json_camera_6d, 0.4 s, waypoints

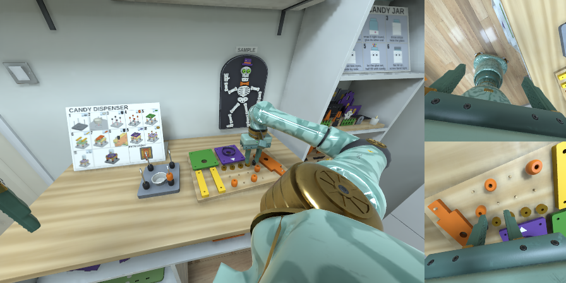R 171 79 611, -1 85 52, -99 7 -13, 33. L -279 136 147, 0 85 53, 51 -45 73, 110. Base. Head -60 32. Camera 478, 0 -85 -53
{"right": {"position": [0.171, 0.079, 0.611], "rotation": [0.151, 0.518, -0.842, -0.989, 0.072, -0.133], "gripper": 0.033}, "left": {"position": [-0.279, 0.136, 0.147], "rotation": [-0.862, -0.266, 0.431, 0.506, -0.454, 0.733], "gripper": 0.110}, "base": [0.000, 0.000, 0.000], "head": [-1.039, 0.555]}

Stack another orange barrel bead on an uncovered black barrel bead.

{"right": {"position": [0.205, 0.082, 0.621], "rotation": [0.071, 0.525, -0.848, -0.997, 0.028, -0.066], "gripper": 0.033}, "left": {"position": [-0.279, 0.136, 0.147], "rotation": [-0.862, -0.267, 0.430, 0.506, -0.454, 0.733], "gripper": 0.110}, "base": [0.000, 0.000, 0.000], "head": [-1.039, 0.555]}
